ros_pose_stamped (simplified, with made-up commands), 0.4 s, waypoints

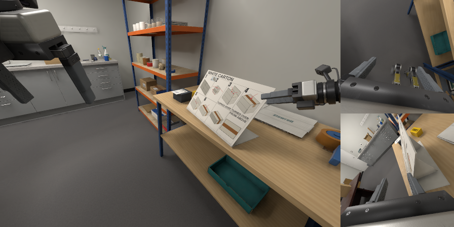R 555 -372 240, 67 59 -44, 38 -79 -48, 53. L 345 209 340, 25 1 -97, -1 -100 -1, 110. Base. Camera 131 -1 425, 86 -1 -50, -1 -100 0
right_pose: {position: {x: 0.5555, y: -0.3718, z: 0.2400}, orientation: {x: -0.846, y: -0.065, z: -0.423, w: 0.319}}
right_gripper: {position: 0.0531}
left_pose: {position: {x: 0.3446, y: 0.2092, z: 0.3396}, orientation: {x: -0.992, y: 0.004, z: -0.127, w: 0.004}}
left_gripper: {position: 0.1100}
base: {forward: 0.0000, left: 0.0000, turn_left: 0.000}

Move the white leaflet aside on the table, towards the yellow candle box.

right_pose: {position: {x: 0.5589, y: -0.3660, z: 0.1723}, orientation: {x: -0.845, y: -0.067, z: -0.423, w: 0.321}}
right_gripper: {position: 0.0452}
left_pose: {position: {x: 0.3445, y: 0.2091, z: 0.3397}, orientation: {x: -0.992, y: 0.004, z: -0.127, w: 0.004}}
